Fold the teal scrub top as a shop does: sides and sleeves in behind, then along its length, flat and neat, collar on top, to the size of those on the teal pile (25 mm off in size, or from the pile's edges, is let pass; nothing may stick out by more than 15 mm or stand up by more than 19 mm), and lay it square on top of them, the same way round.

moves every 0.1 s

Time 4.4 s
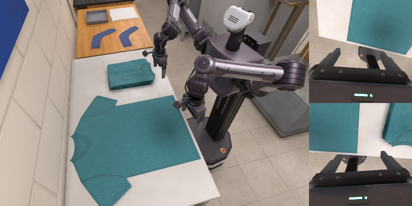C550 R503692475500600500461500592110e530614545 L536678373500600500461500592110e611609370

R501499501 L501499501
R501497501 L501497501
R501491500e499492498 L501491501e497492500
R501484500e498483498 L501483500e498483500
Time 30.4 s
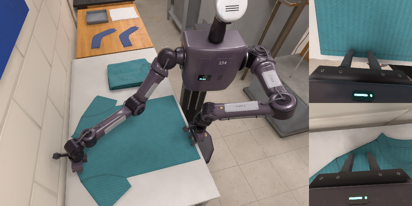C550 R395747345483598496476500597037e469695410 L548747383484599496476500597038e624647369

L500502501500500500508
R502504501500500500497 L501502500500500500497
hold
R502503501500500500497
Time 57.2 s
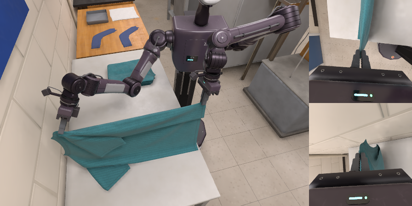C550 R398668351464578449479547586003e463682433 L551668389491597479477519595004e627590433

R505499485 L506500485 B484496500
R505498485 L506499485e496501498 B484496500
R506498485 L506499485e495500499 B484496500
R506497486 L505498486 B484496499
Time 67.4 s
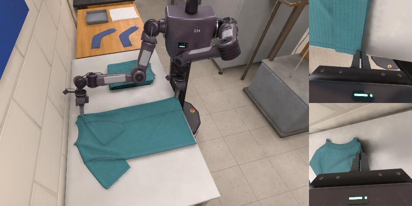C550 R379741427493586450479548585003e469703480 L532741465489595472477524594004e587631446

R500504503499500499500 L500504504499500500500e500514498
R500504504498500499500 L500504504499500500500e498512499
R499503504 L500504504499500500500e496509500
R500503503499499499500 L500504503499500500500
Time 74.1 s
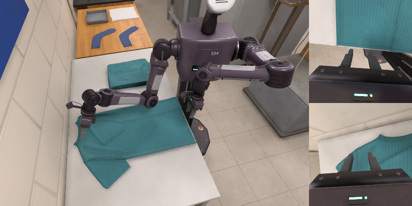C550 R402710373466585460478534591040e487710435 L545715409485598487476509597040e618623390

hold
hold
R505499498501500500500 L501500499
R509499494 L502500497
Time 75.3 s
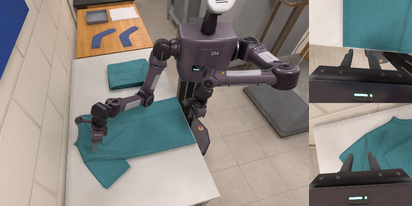C550 R420711358470591473478521595040e481708436 L547717400485598490476506597040e625626389

R525499480505499499500 L503501489
R526500481505500498500 L504502489501500500500
R525500481505500498500 L504502489501500500500
R525500481505499498500 L504502489501500501500
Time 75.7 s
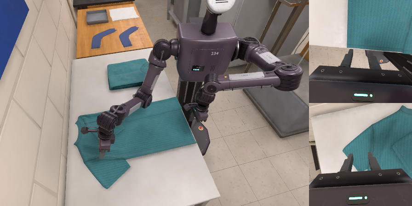C550 R432712348472594481478513597040e478705431 L548718393484598492476504597040e628627389

R525500481505499498500 L503502489501500501500
R525499481505499499500 L503502489501500500500
R525499481505500499500 L504502490501500500500
R524500481504500498500 L504501489501500500500e502498501
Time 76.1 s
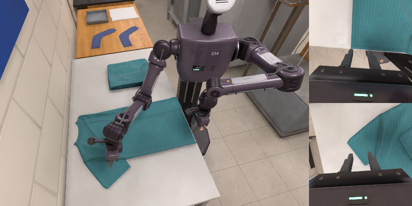C550 R442712338474596489477505597040e478701424 L549720388484598494476502597040e630628390

R523500483504499498500 L504501490501500500500
R520499486504499499500 L502501492501500501500
R515499490503499499500 L502501495
R511499494 L502500497
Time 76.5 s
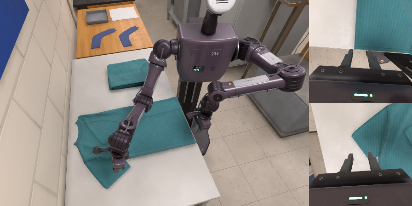C550 R449713333476597494476501597040e480696417 L549720385483598496477500597040e631628390

R506499498
R502499500500500500500 L501500501
hold
hold
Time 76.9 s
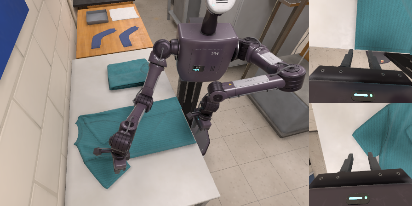C550 R450713332477597494476500597040e480696416 L550720384483598495476500597040e631628390

R499501500500500500493 L501500501500500500493
R496505500 L501501501
R492510499500500499500 L501504501
R489515497 L501507501
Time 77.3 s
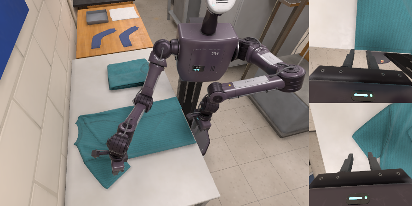C550 R447716331478597495476500597039e480696416 L550722384483598496476500597033e631628390

R487518496500500499500 L501510501500500499500
R487520497500500499500 L501512500
R487521497500500499500 L501514500
R488522498500500499500 L501516501501500500500
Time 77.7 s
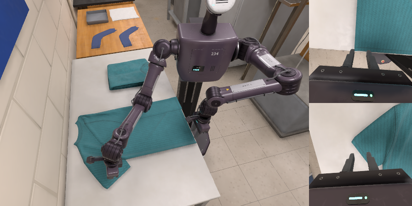C550 R441726329480598495477500597033e479695416 L550728384484599496477500597033e630632389

R490522498500500499500 L501517501
R491522498500500499500 L501518501
R492522498500500499500 L501519502500500499500
R493523499500500499500 L501520502e492509498
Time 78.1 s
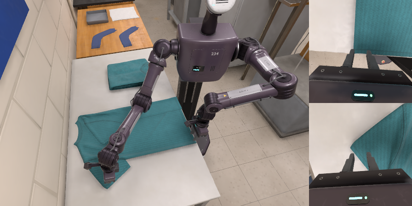C550 R437737328482598496477500597033e478694415 L550736384485599497476499597033e628637388

R494522500500500499500 L501520501500500499500
R496519500500500499500 L502520501
R498513500 L501516501
R500507501 L501510501
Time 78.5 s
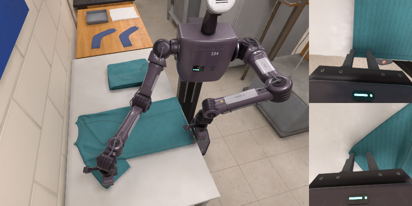C550 R435745327483598496477500597033e478692414 L550745384486599497476499597033e625641387

R501503502 L501504501
hold
hold
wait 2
R501500501 L501501501
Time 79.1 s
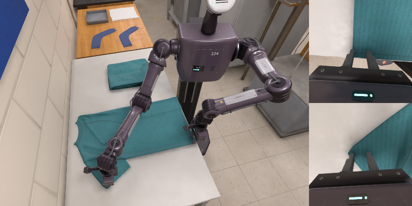C550 R435746327483598496477500597033e478692414 L550745384486599497476500597033e625642387

L501502501
R500501501 L500502501
R500501501 L500502501
R501502502 L501502501
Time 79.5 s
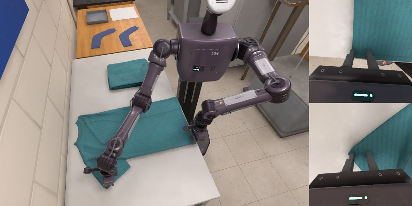C550 R434747327483598496477500597033e478692414 L549746384486599497476500597033e625643387

R501502502 L501502501
R501502502 L501502501
R501502501
R501502501500500499500 L501501501500500499500
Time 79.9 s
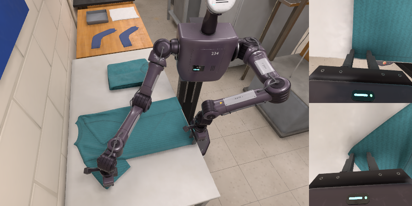C550 R434747327483598496477500597033e478692414 L549747384486599497476500597033e625643387

L501502500
hold
R501503502
hold
L501502501
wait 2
L501503501
hold
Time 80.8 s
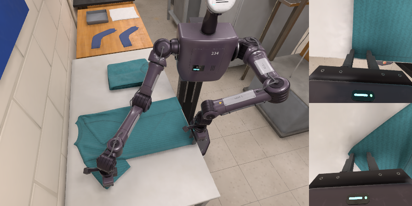C550 R434747327484599496477500597033e478692413 L549747384487599497476500597033e624643387

hold
R500503502500500500497 L501502501500500500497
R500503502500500500496
R501503502500500501508
L501503501500500500508
R501503502501500500497
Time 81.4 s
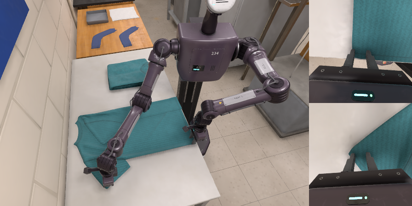C550 R434747327483598495477501597029e478692414 L549747384487599497476500597030e624643387

L501502500500500500497
hold
hold
L501503501500500500508
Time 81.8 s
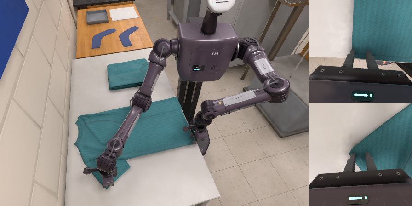C550 R434747327483599496477500597026e478691413 L549747384487599497477500597031e624643387

R501503502500500500497
hold
R501503502500500500497 L501502501
L501502501500500500508
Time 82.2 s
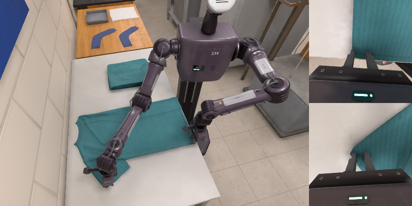C550 R434747327483599496477501597021e478692413 L549747384487599497477500597029e624643387

R501503502500500500497
L501503501
R501504502501500500497 L501503501500500500508
hold
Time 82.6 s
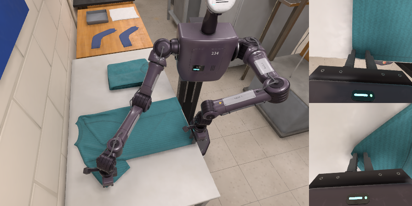C550 R434747327483599496477500597015e478691413 L549747384487599497477500597026e624643387

R501503502500500500497 L501503500500500500508
hold
R501503502500500500497 L501502501499500500508
hold
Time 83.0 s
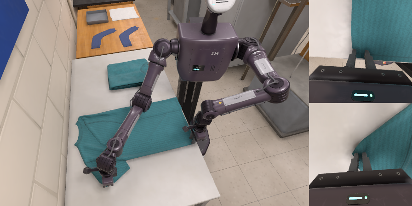C550 R434747327484599495477501597010e478692413 L549747384487599497477500597023e624643387

R502504502501500500497 L501503501500500500497
hold
R501503502500499500497 L501503501500500500497
hold
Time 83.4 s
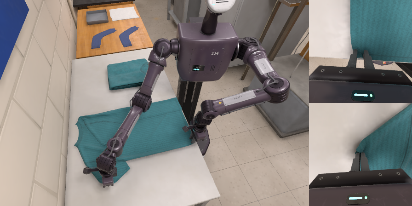C550 R434747327484599495476501597002e478692413 L549747384487599497477500597017e624643387

R501504502 L501503500500500500497
hold
L501502501500500500497
R501504502501500500508 L501503501
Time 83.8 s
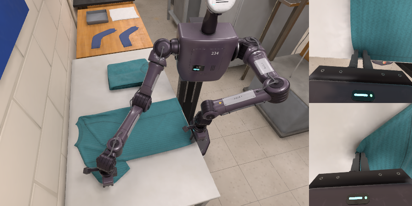C550 R434747327484599495476501597002e478692414 L549747384487599497477500597012e624643387

L501503500500500500497
hold
R502503502 L501503501500500500497
R502503502500500500508
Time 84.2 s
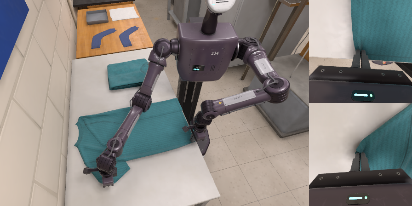C550 R434747327483599495476500597003e478691413 L549747384487599497477499597003e624643387

R501504502 L502502500
hold
hold
L501502501499500500496
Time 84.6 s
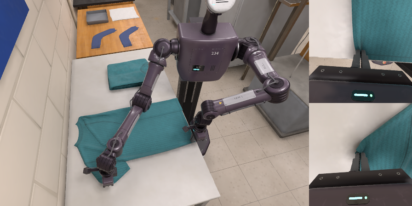C550 R434747327484599495476501597003e478692414 L549747384487599497477499597002e624643387

hold
R501503502 L501503500
L501503500500500500508
L501502501
R502504502
hold
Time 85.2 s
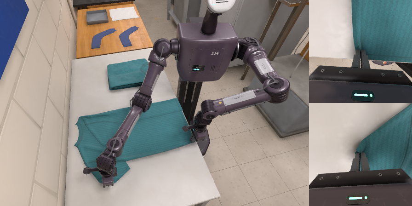C550 R434747327484599495476501597003e478692414 L549747384487599497477500597003e624643387

L501502500500499500508
hold
hold
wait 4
R501503502501500500504 L501502501500500500504
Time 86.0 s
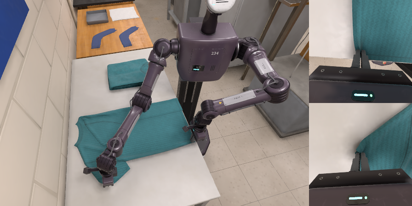C550 R434747327483598495476501597003e478692414 L549747384487599497476500597003e624643387

hold
hold
hold
hold
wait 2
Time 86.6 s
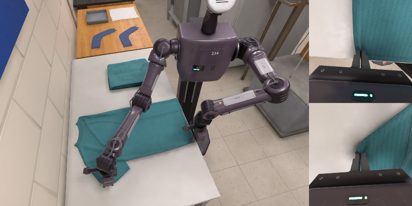C550 R434747327483599496476500597003e478691413 L549747384487599497476500597003e624643387

hold
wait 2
R502501502
R502497503 L501500501
R501491503500500501500 L501497501
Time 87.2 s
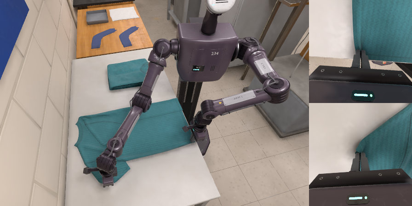C550 R434747327483599496476500597003e478692414 L549747384487599497476500597003e624643387

R501486504 L501495501
R501481505 L501493502500501501500
R500479506500500501500 L501491503
R500480507 L501491503
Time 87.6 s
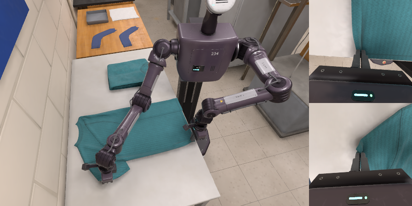C550 R434739329482598496476500597003e478693415 L549744384486599497477500597003e625642387

R500481507499500501500 L501493503
R499481508 L500493503
R499481509499501501500 L500493504499500500500
R499481510498501502500 L500493504
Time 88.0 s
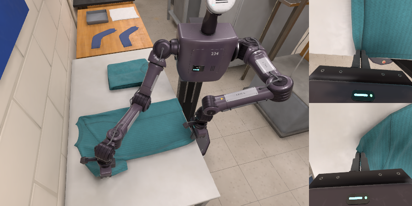C550 R433731332480598494477501597003e477695418 L549741386486599496477500597003e626640388

R499481511498500502500 L500493504499500500500
R499482512498500501500 L500493505499500499500
R498482512498500501500 L500493506498500499500
R498483512499500501500 L500494506
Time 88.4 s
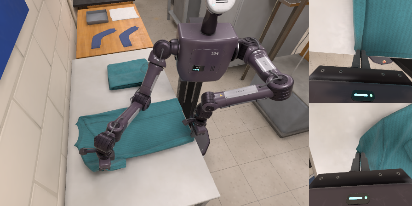C550 R432723337478597491477504597003e477698421 L549738387487599494477503597003e625639388

R498484513498500501500 L500494505
R498485514497500501500 L500494505499500500500
R498485514497500501500 L500495506
R498485515497500501500 L500495506498500500500
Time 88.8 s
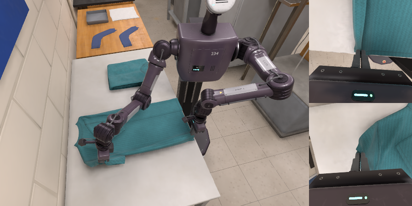C550 R431717342477596487476508597003e477701425 L548736389487599493477504597003e625637388

R497486516497501501500 L499494506
R497487517497501501500 L499494507499500500500
R497487517497500501500 L500495507499500499500
R496488518497500501500 L500496507498500499500
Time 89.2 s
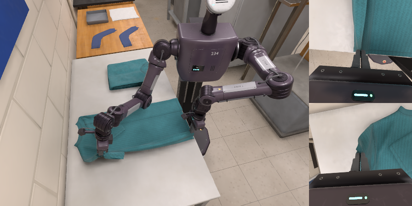C550 R429711349476595482477512596003e478704429 L548733392488599491477506597003e623636388

R496489519497500501500 L499496508
R497491519496500501500 L499497508499500500500e495496500
R497493518496501501500 L499497507498500500500
R496495518496501501500 L499498507498500500500
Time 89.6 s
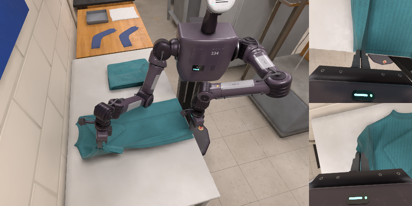C550 R427708357474594477477518596003e480707434 L547732395488599488477509597003e621635388

R496496519496500501500 L500499507498500500500
R497497519496500500500 L500499508498500499500
R497497519496500500500 L499498508498500499500
R496498520496500500500 L499498508498500500500
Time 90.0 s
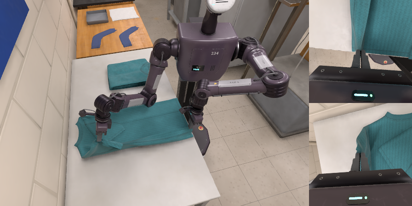C550 R425707365474592470477524594003e485710438 L546732398489598486477512597003e618634388

R496498520496501500500 L499499508498500500500
R496497520495501500500 L499499508497500499500
R496498520495500500500 L499499508
R497499519496500499500 L499499508498500500500
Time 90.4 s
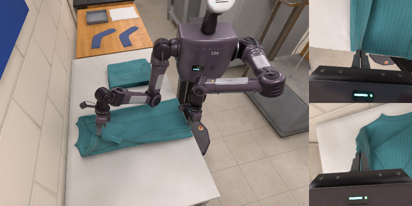C550 R423707374474590464477531592003e492713440 L545732401490598482477515596003e615634388

R497499517497500500500e513502496 L500500507498500500500
R498498513498500500500e509501496 L500500505
R499499509498501500500 L500499503499500499500
L501499502
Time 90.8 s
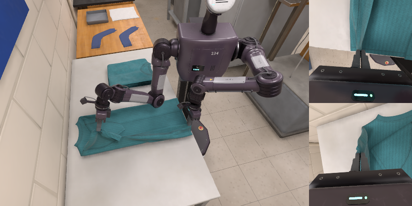C550 R422706378474588461478534591003e496713439 L545732402490598481478517596003e613634388

R501499502
hold
hold
hold
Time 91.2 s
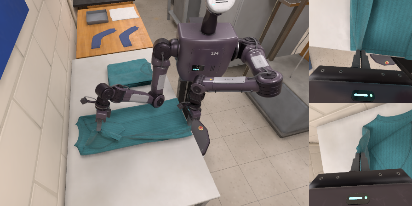C550 R422706379474588461478534592003e497713439 L545732403491598481478517596003e612634388

hold
hold
hold
hold
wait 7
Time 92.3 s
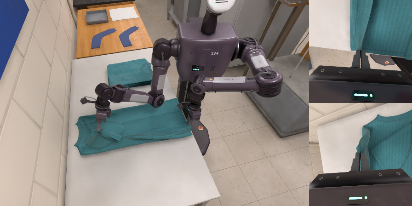C550 R422706379474588461478534592003e496713439 L545732403491598481478517596003e612634388

R501499500 L501499500 B499500500
R501499498 L501499498 B497499500
R502498497 L502499497 B496499500
R502498496 L502500496 B495499500
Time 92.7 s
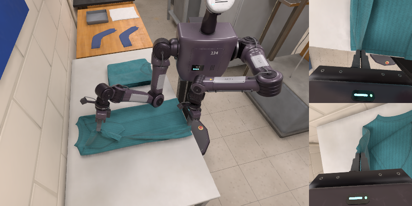C550 R422706378474588461478534592003e496713440 L545732402491598481478517596003e613634389

R503499494 L503500494 B493498500
R504499492 L504499492 B491498500
R504499492 L503499492 B490498500
R504498490 L504499490 B489497500
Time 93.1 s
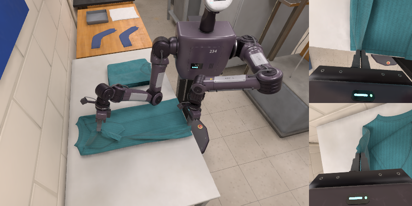C550 R422707378474588461478534592003e494713443 L545732402491598481478517596003e614634392

R504498489 L505499489 B488496500
R504499488 L504499488e508497500 B487497500
R504499487 L504500487e508497500 B486497500
R506498486 L505500486e508499500 B485496500
